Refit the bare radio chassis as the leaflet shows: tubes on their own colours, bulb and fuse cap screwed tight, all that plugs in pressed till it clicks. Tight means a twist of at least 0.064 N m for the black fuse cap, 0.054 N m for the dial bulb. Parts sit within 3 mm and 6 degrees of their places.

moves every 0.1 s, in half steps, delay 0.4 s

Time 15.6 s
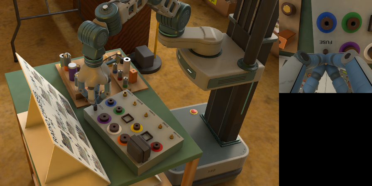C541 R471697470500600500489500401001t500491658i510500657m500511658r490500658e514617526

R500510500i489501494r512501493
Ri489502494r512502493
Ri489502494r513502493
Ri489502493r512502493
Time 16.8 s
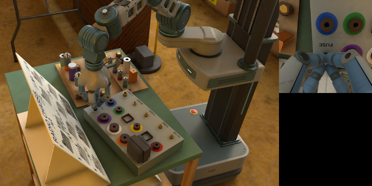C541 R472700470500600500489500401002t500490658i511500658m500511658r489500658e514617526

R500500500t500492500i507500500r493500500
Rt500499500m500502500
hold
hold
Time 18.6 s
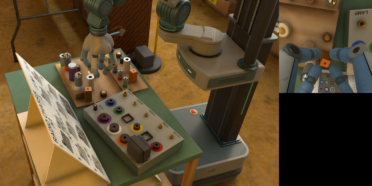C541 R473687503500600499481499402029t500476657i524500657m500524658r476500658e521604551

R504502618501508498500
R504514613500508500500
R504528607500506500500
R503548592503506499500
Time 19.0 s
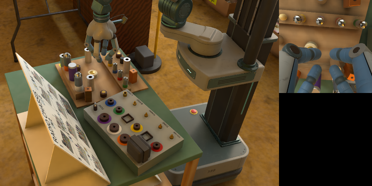C541 R473687527500600500475500403029t500476657i524500657m500524658r476500658e527599568

R502564568503504499500
R500564538
R501550517500502500500
R501528504
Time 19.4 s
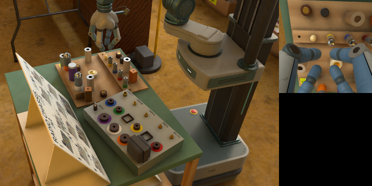C541 R474691551500600499470499405029t500476657i524500657m500524658r476500658e532597582

hold
hold
hold
R502514501
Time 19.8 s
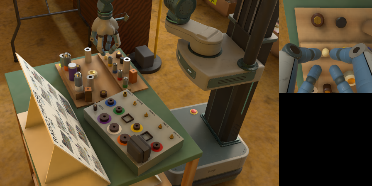C541 R474703558501600500468500405029t500476657i524500657m500524658r476500658e530599584

R504528499501500503500
R504532499
R503526499
R502520501
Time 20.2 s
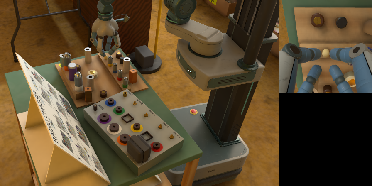C541 R474704558500600500468500405029t500476657i524500657m500524658r476500658e529599584

R500516500
R500508500
hold
hold
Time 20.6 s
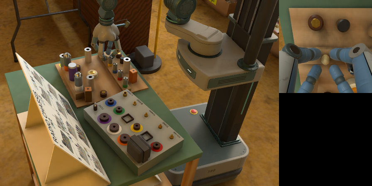C541 R475710558499600500468500405029t500476657i524500657m500524658r476500658e527600582

Rt500505500i495500500m500495500r506500500
hold
Rt500505500i495500500m500495500r506500500
Rt500505500i495500500m500495500r506500500
Rt500505500i495500500m500495500r506500500
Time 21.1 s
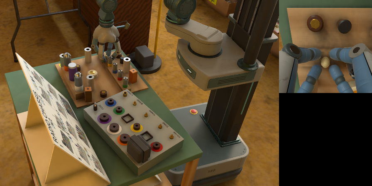C541 R475712558499600500468500405028t500476657i524500657m500524658r476500658e526601582

Rt500505500i495500500m500495500r506500500
Rt500501500i499500499m500498499r502500499
R500498500t500504497i493500496m500493496r508500495
R500480500t500508495i487500493m500487493r514500492
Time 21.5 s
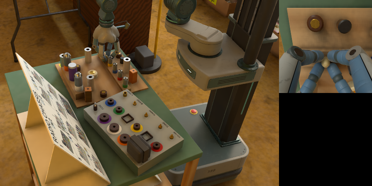C541 R475711558499600500468500405015t500483657i517500658m500517658r484500658e526601582

R501456498499500497500t500510495i484500492m500485492r516500491
R503430492i485500492
R506416483500498500500
R514420458500482500500
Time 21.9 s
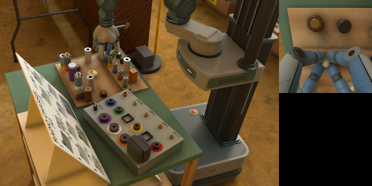C541 R475711558499600500468500405012t500485657i516500657m500516657r486500658e526601582

R522434436501464498500
R526456418501442498500
R528474410500424500500
R530486407500408500500
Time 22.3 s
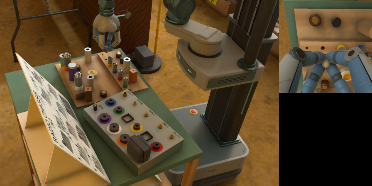C541 R476696556499600499470499405010t500486657i515500657m500515657r486500657e533597584

R531494407500400500500
R532500405500394500500
R532500405500390500500
R531500407500390500500e488514454
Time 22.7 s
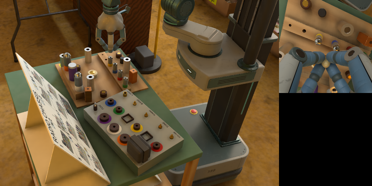C541 R481687538500600500516500401010t500486657i515500657m500515657r486500657e536596580

R531502407500392500500
R531506409498398499500
R531512407498404499500
R528524419497416501500
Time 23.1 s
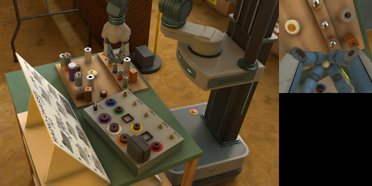C541 R488687518500600500581500442010t500486657i515500657m500515657r486500657e534597570

R523532432497432501500
R515538455500458500500
R508538475500482500500
R503526491
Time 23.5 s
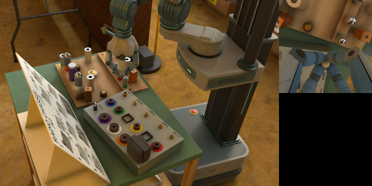C541 R495689499501600500599499511010t500486657i515500657m500515657r486500657e531600559

hold
R500500500
hold
hold
